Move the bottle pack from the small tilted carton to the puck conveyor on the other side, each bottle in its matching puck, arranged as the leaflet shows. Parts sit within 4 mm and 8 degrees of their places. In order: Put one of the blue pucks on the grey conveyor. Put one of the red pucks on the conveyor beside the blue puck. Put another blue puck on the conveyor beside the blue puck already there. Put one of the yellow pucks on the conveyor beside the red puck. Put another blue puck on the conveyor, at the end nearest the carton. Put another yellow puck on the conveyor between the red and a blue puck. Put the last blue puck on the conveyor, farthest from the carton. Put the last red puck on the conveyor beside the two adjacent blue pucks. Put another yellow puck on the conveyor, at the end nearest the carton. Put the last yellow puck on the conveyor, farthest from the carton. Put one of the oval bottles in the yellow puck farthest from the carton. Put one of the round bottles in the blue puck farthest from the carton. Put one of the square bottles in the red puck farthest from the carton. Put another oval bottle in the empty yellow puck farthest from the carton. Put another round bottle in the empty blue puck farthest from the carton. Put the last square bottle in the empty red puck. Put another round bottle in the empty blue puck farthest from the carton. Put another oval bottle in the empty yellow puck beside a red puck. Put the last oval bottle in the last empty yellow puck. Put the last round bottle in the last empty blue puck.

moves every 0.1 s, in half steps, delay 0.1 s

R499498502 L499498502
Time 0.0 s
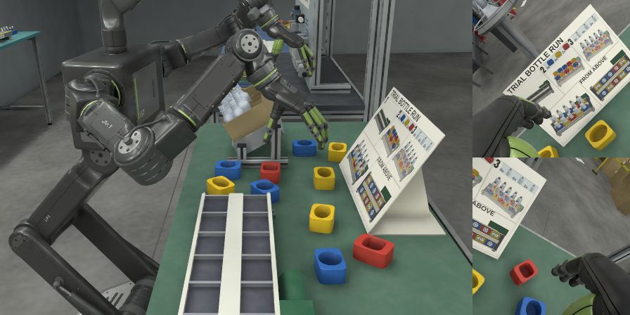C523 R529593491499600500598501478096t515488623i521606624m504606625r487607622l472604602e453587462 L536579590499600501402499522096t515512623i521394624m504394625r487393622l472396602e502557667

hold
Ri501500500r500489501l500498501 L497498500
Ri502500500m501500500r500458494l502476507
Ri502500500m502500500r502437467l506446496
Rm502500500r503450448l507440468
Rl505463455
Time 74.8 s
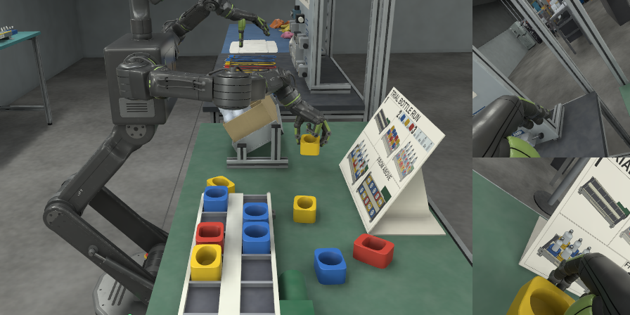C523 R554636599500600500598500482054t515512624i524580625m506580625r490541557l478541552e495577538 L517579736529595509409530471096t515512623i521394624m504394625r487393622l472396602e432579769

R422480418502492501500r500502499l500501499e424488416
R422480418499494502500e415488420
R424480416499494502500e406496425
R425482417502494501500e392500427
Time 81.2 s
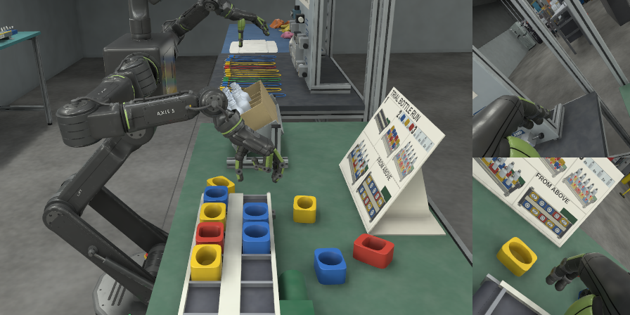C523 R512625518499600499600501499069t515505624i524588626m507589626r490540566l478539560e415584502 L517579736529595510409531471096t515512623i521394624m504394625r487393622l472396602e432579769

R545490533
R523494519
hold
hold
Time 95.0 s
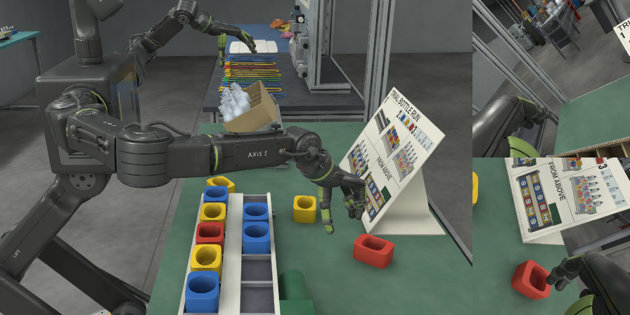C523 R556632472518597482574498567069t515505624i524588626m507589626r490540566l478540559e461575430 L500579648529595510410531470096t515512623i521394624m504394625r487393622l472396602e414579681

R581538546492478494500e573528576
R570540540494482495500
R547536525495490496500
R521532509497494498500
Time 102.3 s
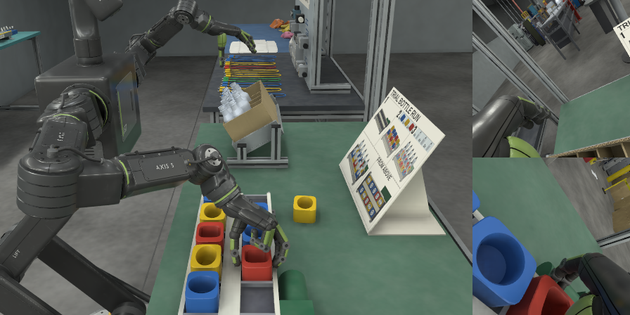C523 R507641450498596471600501497065t514506624i524586625m507586625r490542557l478542552e427578414 L500579648529595510410531470096t515512623i521394624m504394625r487393622l472396602e414579681

R500496500r500500504l500499502
R500484500r500501503l501498503
R500470503r500500502l501498503e497490500
R497456513r500500502e503484502
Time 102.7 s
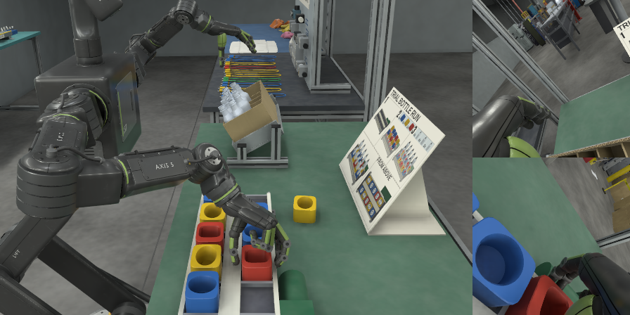C523 R507639450498596471600501497069t515505624i524589625m507589625r490541563l478539556e427578414 L500579648529595510410531470096t515512623i521394624m504394625r487393622l472396602e414579681

R494450531l500500502
R486458560r500499501
R483470586r500499501l500501501
R480478599
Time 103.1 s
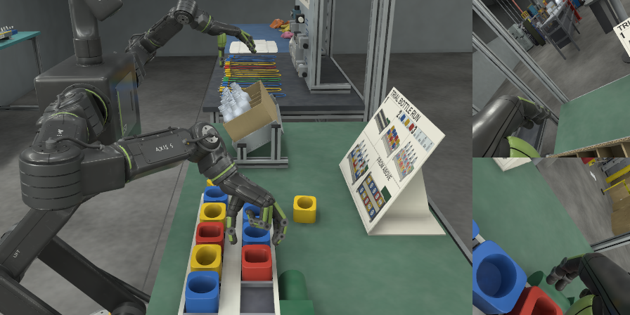C523 R505630457498596472600501497069t515505624i524589625m507589625r490541565l478538559e430575415 L500579648529595510410531470096t515512623i521394624m504394625r487393622l472396602e414579681

R480484602499500502500l501501501e591464537
R479486603e600462551
R478490602e601466562
R478494602502498501500e598472573
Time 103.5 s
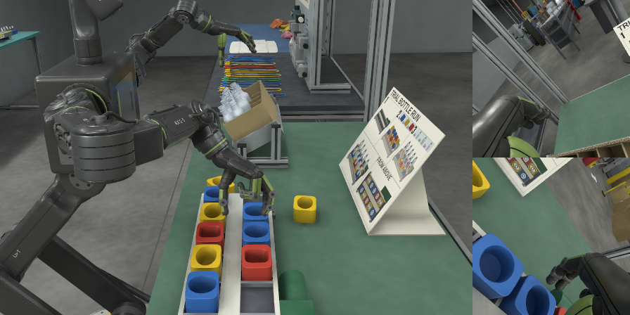C523 R501626479498596471600501497069t515505624i524589625m507589625r490540566l479539560e449568423 L500579648529595510410531470096t515512623i521394624m504394625r487393622l472396602e414579681

R480496602503496500500e592476581
R479502601506490502500e579488578
R477504599510484503500e563494575
R477506599513480503500
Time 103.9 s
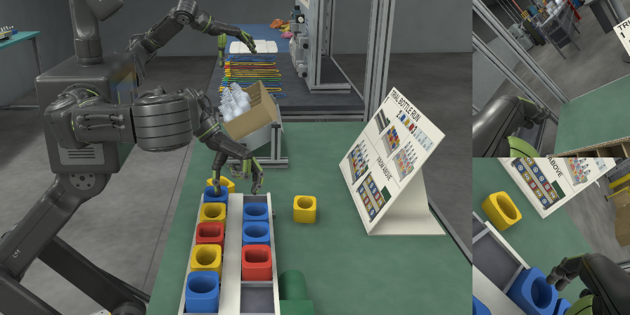C523 R497626502499596472600501501069t515505624i524589625m507589625r490540566l479539560e469563440 L500579648529595510410531470096t515512623i521394624m504394625r487393622l472396602e414579681

R477510599513478503500
R478514598513476503500
R478518598515472504500e537516565
R478520598516472502500e534518560
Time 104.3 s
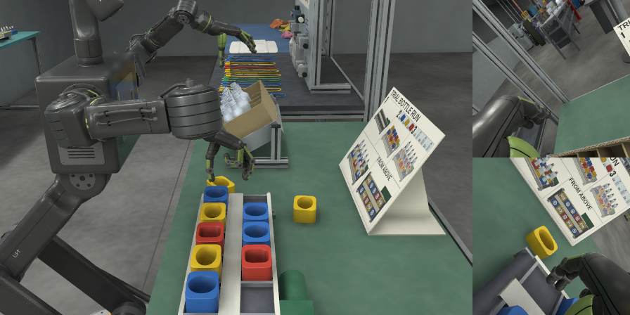C523 R492628525501598481598502517069t515505624i524589625m507589625r490540566l479539560e481564456 L500579649529595510410531470096t515512623i521394624m504394625r487393622l472396602e414579681

R478522595516474502500e530526562
R478528595515474504500e527530562
R481530592515476504500
R482534588513480503500
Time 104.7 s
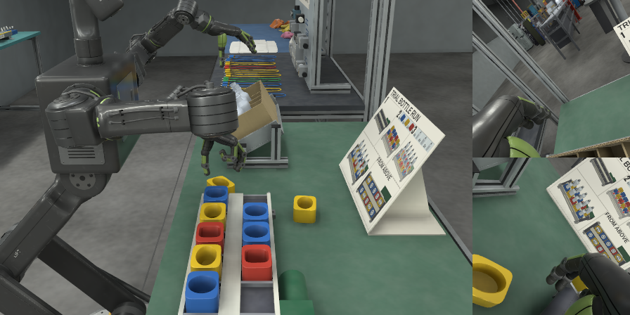C523 R488634547501600492593502537069t515505624i524589625m507589625r490540566l479539560e487569470 L500579648529595510410531470096t515512623i521394624m504394625r487393622l472396602e415579681

R483536576512484502500
R489536550507488501500
R494530523
R498516506503498500500
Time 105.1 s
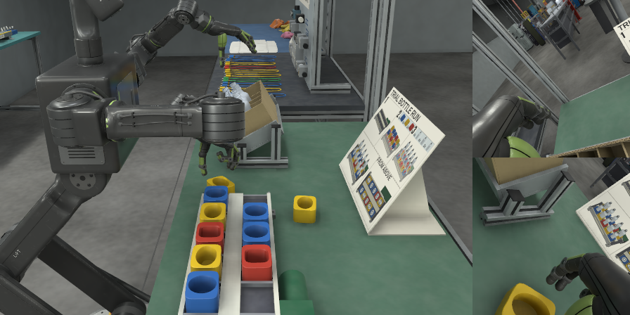C523 R485642564500600499587501549069t515505624i524589625m507589625r490540566l479539560e491578482 L500579649529595510410531470096t515512623i521394624m504394625r487393622l472396602e415579681

R498504499
hold
hold
R504506498500498500500e501496498
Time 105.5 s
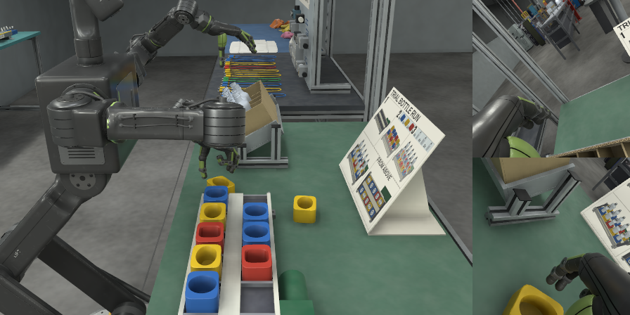C523 R485644565500600500587500549069t515505624i524589625m507589625r490540566l479539560e491580482 L500579648529595510410531470096t515512623i521394624m504394625r487393622l472396602e415579681

R510516497500496500500
R510532497500496500500
R505546497499496502500
R502540497
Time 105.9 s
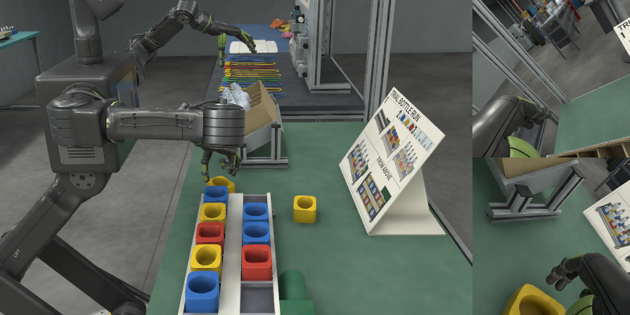C523 R486648565500600500586500551069t515505624i524589625m507589625r490540566l479539560e491581482 L500579649529595510410531470096t515512623i521394624m504394625r487393622l472396602e414579681

R500524497500498500500
R498512499
hold
hold
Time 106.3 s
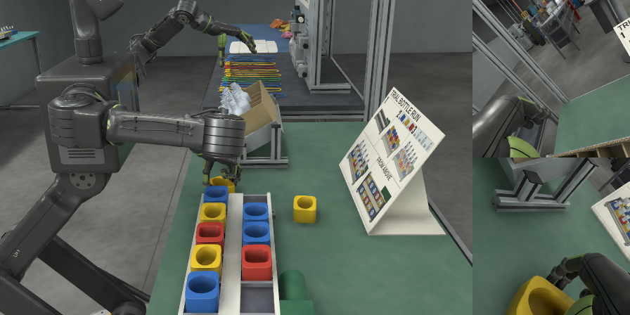C523 R487655565499600499585501553069t515505624i524589625m507589625r490540566l479539560e490586481 L500579648529595510410531470096t515512623i521394624m504394625r487393622l472396602e414579681

hold
Rt500513500i500488500m500488500
hold
Rt500512500i500489500m500488500
Rt501505500i499500500m500500499l500500499
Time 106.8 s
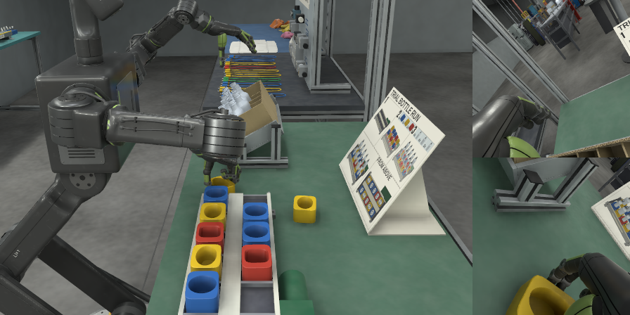C523 R487655565499600499585501553056t514511624i524581625m507581626r490540566l479539560e490586482 L500579648529595510410531470096t515512623i521394624m504394625r487393622l472396602e414579681

Rt501515499i499497500m499497499r500500497l500500498
Rt502524497i499492499m499493498l500500497
R500490497i499490499m500490498r500500497
R500474497500504500500t502523496i499486498m500487497r500500497l501501497
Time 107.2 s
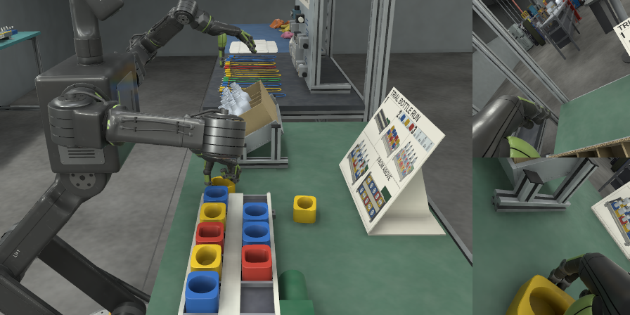C523 R487655565499600499585501553054t515513625i524582626m506582625r490540564l479539558e490586482 L500579648529595510410531470096t515512623i521394624m504394625r487393622l472396602e414579681

R503450490501512498500e502464497
R510426475500522500500r500500497l501501498
R517418460500530500500t501524496r500501497l500500498
R521424448500534500500
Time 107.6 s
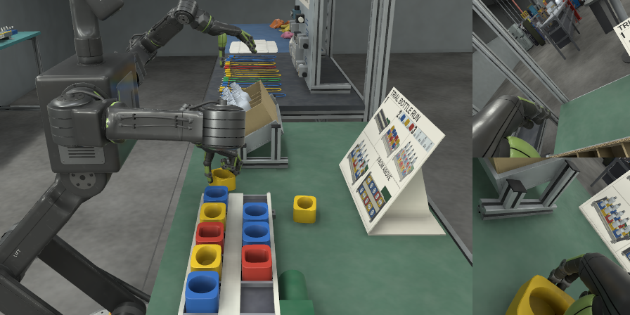C523 R488645562499600499589501545054t515513625i524581625m506581625r490540560l479540555e490579480 L500579649529595510410531470096t515512623i521394624m504394625r487393622l472396602e414578681

R526434439500538500500i499488499r500501497l500500498
R529442434500538500500e485460460
R534452425500538500500e480462451
R539462416498536499500r500501499l500501499
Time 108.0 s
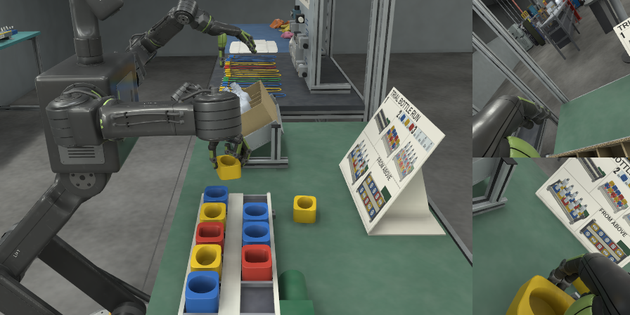C523 R493630550499600500598501519054t514513625i524581625m506581625r490541557l479540552e488571471 L500579648529595510409531470096t515512623i521394624m504394625r487393622l472396602e414578681

R541480407498530499500
R543504404500518500500
R541524407500508500500
R536536416
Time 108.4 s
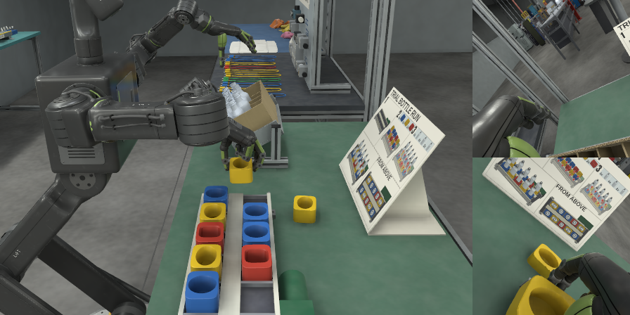C523 R502626531499600500600501498054t514513625i524581625m506581625r490542556l478541551e481569454 L500579648529595510410531470096t515512623i521394624m504394625r487393622l472396602e414579681

R526538439
R512534469e483516476
R505524491e498506499
R501510498e502504504
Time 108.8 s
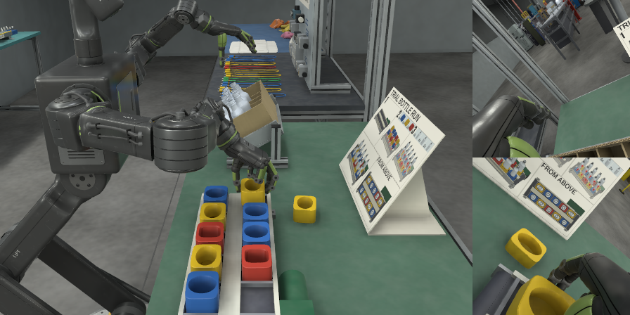C523 R508635517499600500600501497054t514513625i524581625m506581625r490542556l478541551e474574443 L500579648529595510410531470096t515512623i521394624m504394625r487393622l472396602e414579681

hold
hold
hold
hold
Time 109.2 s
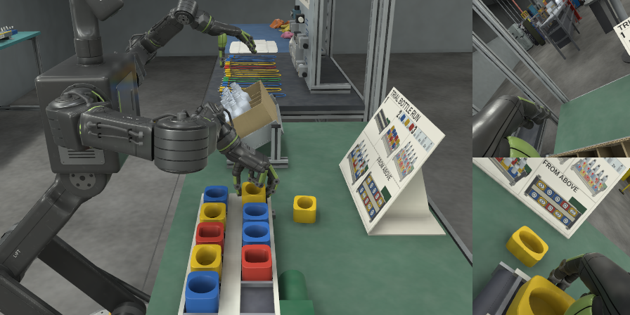C523 R508636517500600500600500497054t514513625i524581625m506581625r490542556l478541551e474575443 L500579649529595510410531470096t515512623i521394624m504394625r487393622l472396602e414579681

R501498498500502503500
R506502499501502506500
R506508499
R501512498
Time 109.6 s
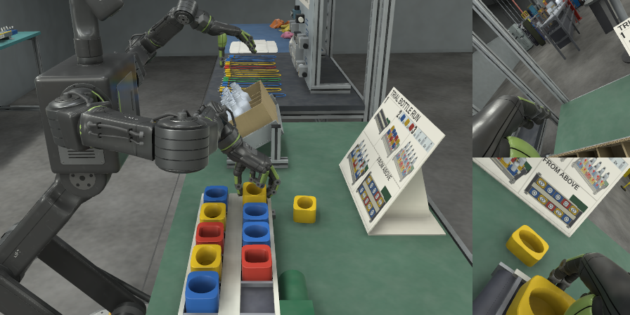C523 R509637517497600500600503496054t514513625i524581625m506581625r490542556l478541551e474575443 L500579649529595510410531470096t515512623i521394624m504394625r487393622l472396602e414579681

R498512499
R498510499
R498506499
hold
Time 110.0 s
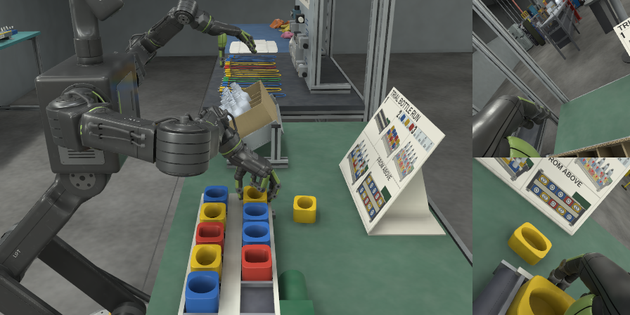C523 R509640517497600500600503496054t514513625i524581625m506581625r490542556l478541551e474577443 L500579648529595510410531470096t515512623i521394624m504394625r487393622l472396602e414579681

hold
Rt501512498i500494499m500494499
Rt500499500i500499500m500499500
Rt500498500i500502500m500502500
Rt500497500i500504500m500504500
Rt500494500i500507500m500507500r500499502l500499501
Rr500497503l500499504
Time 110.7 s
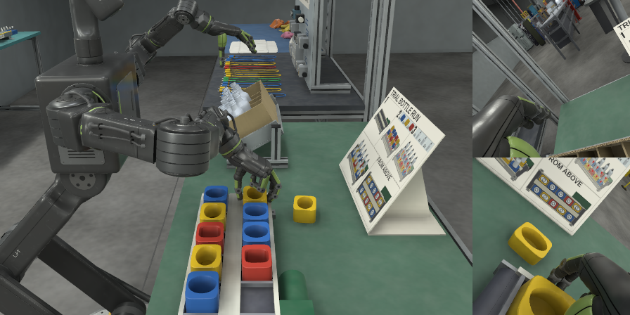C523 R509640517497600500600503496060t514509624i524584625m507584625r490542556l478541551e474577444 L500579648529595510410531470096t515512623i521394624m504394625r487393622l472396602e414579681

Rt501497500i500503500m500503500r500499506l500499503
Rr500500504l501499505
R500492497r500499503l501499504
R498480496r500500502l501499504
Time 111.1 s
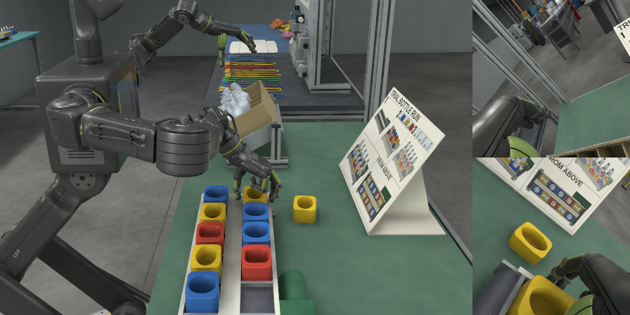C523 R509640517497600500600503496069t515505624i524589625m507588625r490540562l479540556e474577444 L500579648529595510410531470096t515512623i521394624m504394625r487393622l472396602e414579681

R499466494r500500502l500500502
R499456492500502500500r500500502
R507456475500506500500r500500502l500500501
R517466447498512499500e471480469
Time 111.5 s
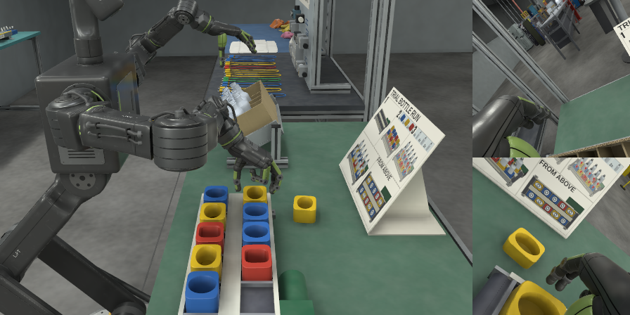C523 R509632516497600500600503495069t515505624i524589625m507588625r490540565l479539559e473574442 L500579649529595510410531470096t515512623i521394624m504394625r487393622l472396602e414579681

R524474425500516497500e456484455
R527480414501520498500
R529482408500522500500
R531482407498522499500
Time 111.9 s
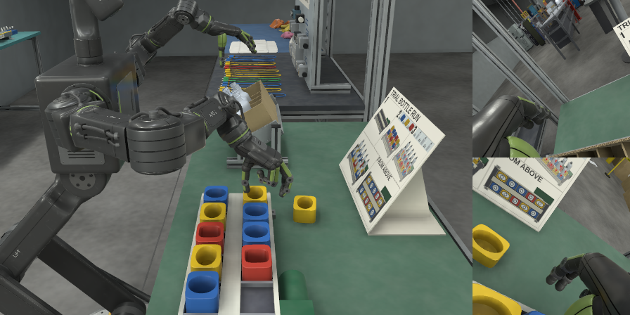C523 R515627500498600500598502482069t515505624i524589625m507588625r490540566l479539560e465571434 L500579648529595510409531470096t515512623i521394624m504394625r487393622l472396602e414579681

R530482411498522499500
R528484417498520499500
R522488431500514500500e469496481
R515490453500508500500
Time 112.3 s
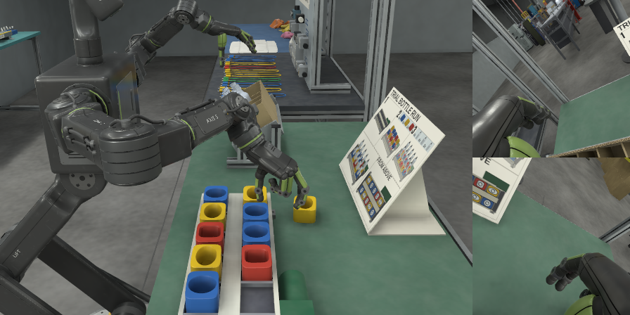C523 R521624481498600500594502467069t515505624i524589625m507588625r490540566l479539560e456572427 L500579648529595510410531470096t515512623i521394624m504394625r487393622l472396602e414579681

R507494475
R502496491
R500498497
hold
hold
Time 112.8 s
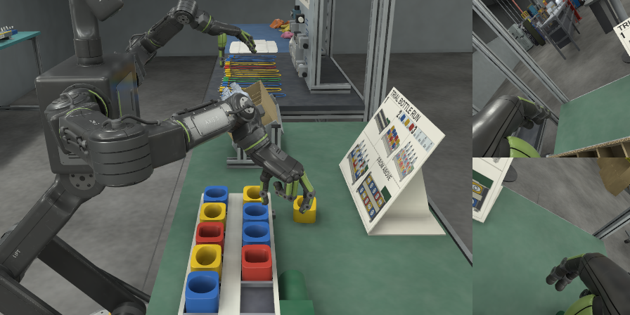C523 R523623476498600500594502465069t515505624i524589625m507588625r490540566l479539560e452571425 L500579648529595510410531470096t515512623i521394624m504394625r487393622l472396602e414579681

B499501503
B495504514
B489508528
B483511542
R493494505 B478514554
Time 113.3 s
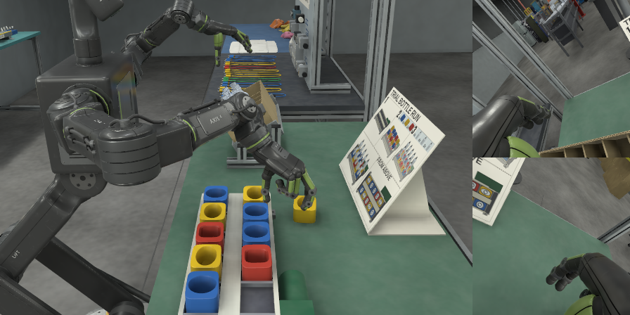C523 R524624483498600500595502469069t515505624i524589625m507588625r490540566l479539560e455571428 L495579653528595511411530467096t515512623i521394624m504394625r487393622l472396602e407579683

B475517564
B473518569
B471519573
B471519573
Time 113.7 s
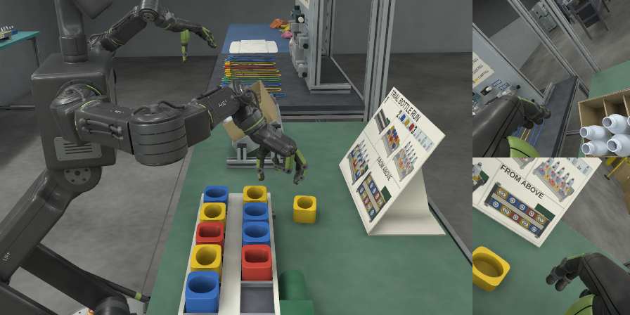C523 R523623513498600500599502487069t515505624i524589625m507588625r490540566l479539560e466571447 L462579676526595516419531451096t515512623i521394624m504394625r487393622l472396602e371579688

B472518569
B475516562
B479514553
B484511542
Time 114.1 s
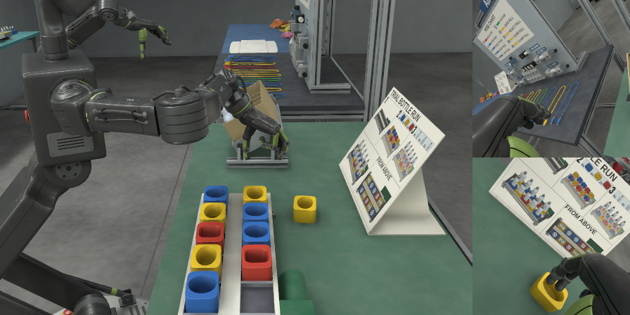C523 R515623547499600499600501508069t515505624i524589625m507588625r490540566l479539560e473571470 L422579693522595521430531435096t515512623i521394624m504394625r487393622l472396602e330579686

B489507527
B495503512
hold
hold
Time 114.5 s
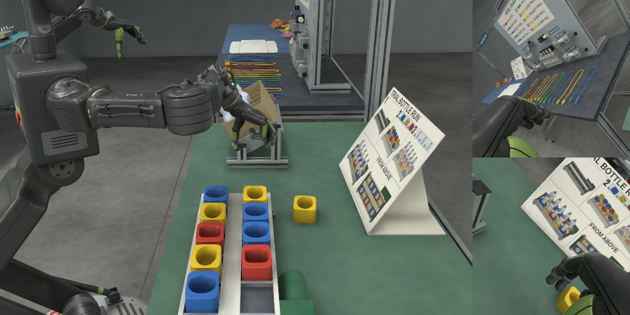C523 R509623560499600499599501516069t515505624i524589625m507588625r490540566l479539560e475571480 L403579697521595523437531429096t515512623i521394624m504394625r487393622l472396602e313579683

hold
hold
hold
hold
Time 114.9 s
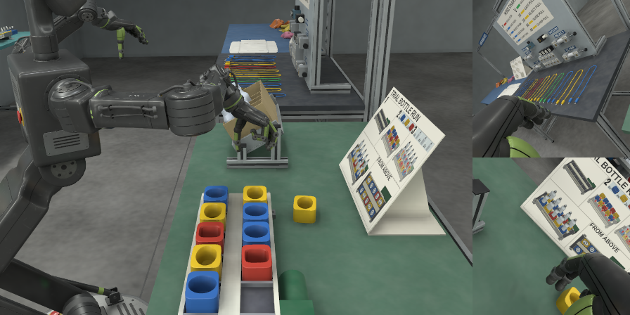C523 R510623559498600499599502516069t515505624i524589625m507588625r490540566l479539560e475571480 L405579697520595523436531429096t515512623i521394624m504394625r487393622l472396602e314579683

hold
hold
R509494492
R519494482
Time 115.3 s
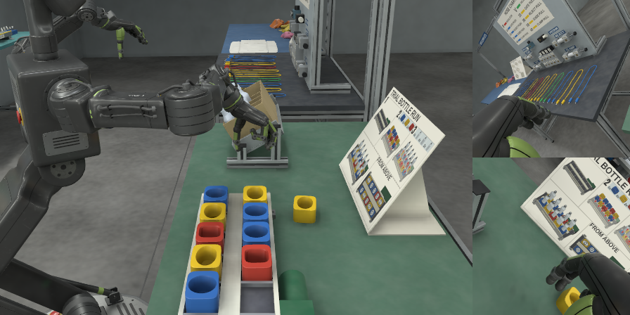C523 R510623559498600499599502517069t515505624i524589625m507588625r490540566l479539560e475571480 L404579697520595523436531429096t515512623i521394624m504394625r487393622l472396602e314579683

R539506464
R557522448
R568534437500506500500
R572538435501512498500
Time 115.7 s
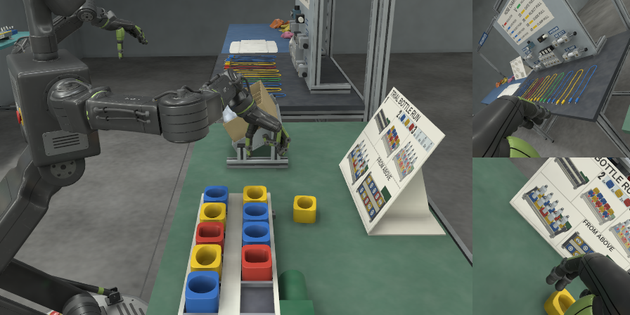C523 R520626551498600499599502516069t515505624i524589625m507588625r490540566l479539560e472573475 L404579697520595523436531429096t515512623i521394624m504394625r487393622l472396602e314579683

R574540436501522498500
R570540438500532497500e500506500
R566542443500534497500
R558540449500530497500
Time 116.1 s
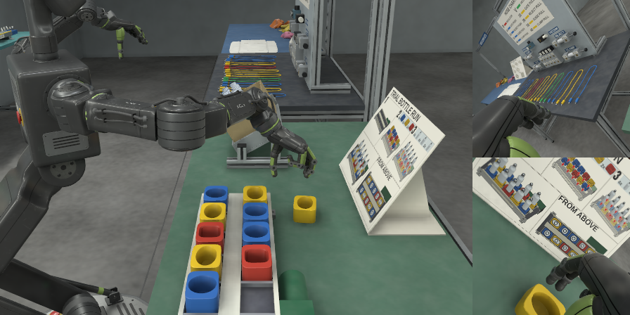C523 R535635537499600499600501497069t515505624i524589625m507588625r490540566l479539560e471576472 L405579697520595523436531429096t515512623i521394624m504394625r487393622l472396602e314579683

R536540467501520498500
R515532484501510498500
R504516495
hold
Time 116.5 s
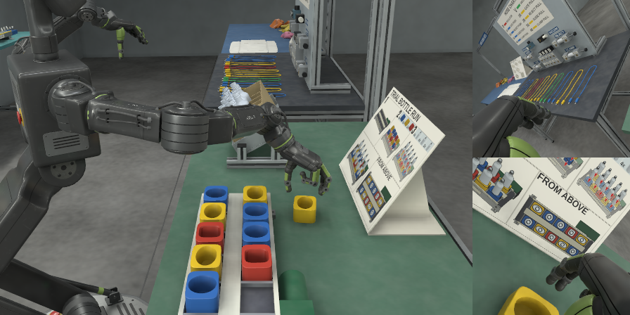C523 R542643530499600500599501485069t515505624i524589625m507588625r490540566l479539560e472579474 L405579697520595523436531429096t515512623i521394624m504394625r487393622l472396602e314579683

hold
hold
hold
R500508500
R501520498
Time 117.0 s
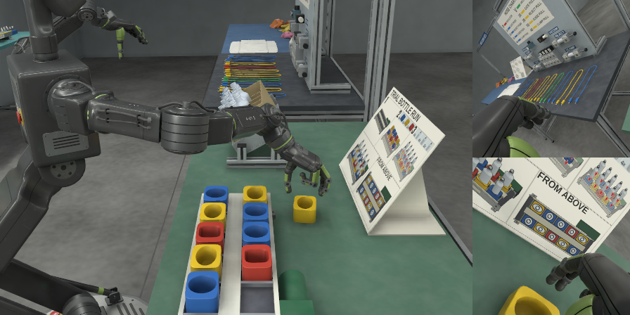C523 R542643531500600500599500485069t515505624i524589625m507588625r490540566l479539560e472579474 L405579697520595523436531429096t515512623i521394624m504394625r487393622l472396602e314579683

R501536498500502500500
R500548500
R498542499
R500528497500500500500
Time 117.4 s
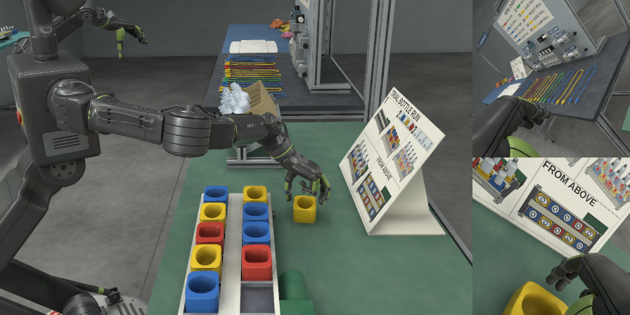C523 R543651531500600500599500484069t515505624i524589625m507588625r490540566l479539560e473582476 L405579697520595523436531429096t515512623i521394624m504394625r487393622l472396602e314579683

R498512499
hold
hold
hold
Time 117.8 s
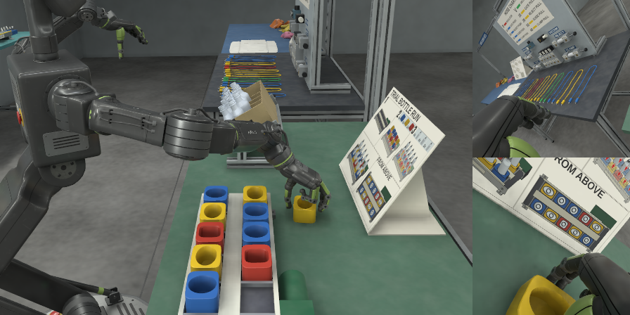C523 R542655530500600500599500484069t515505624i524589625m507588625r490540566l479539560e474583476 L405579697520595523436531429096t515512623i521394624m504394625r487393622l472396602e314579683

Rt500512500i500488500m500488500
hold
Rt500511500i500489500m500489500
Rt500504500i499500500m500499500
Rt501513499i499496500m499496499r500501498l500500498
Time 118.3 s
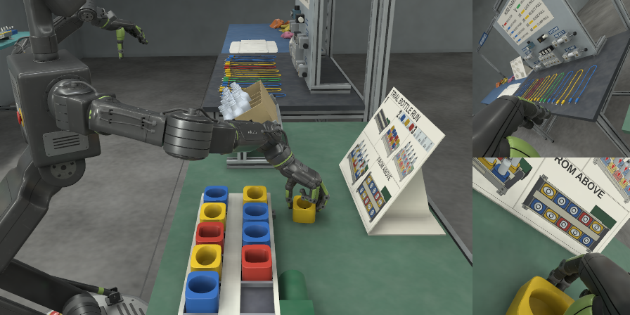C523 R543655530500600500599500484055t515510625i524580626m507580626r490540566l479539560e474583476 L405579697520595523436531429096t515512623i521394624m504394625r487393622l472396602e314579683

Rt501523497i499492499m499492498r500500497l501500497
R500490497t501524496i499489498m500490497
R498476493t501524496i499487498m500487497r500500497l501501497
R492458478r500500497e486480476
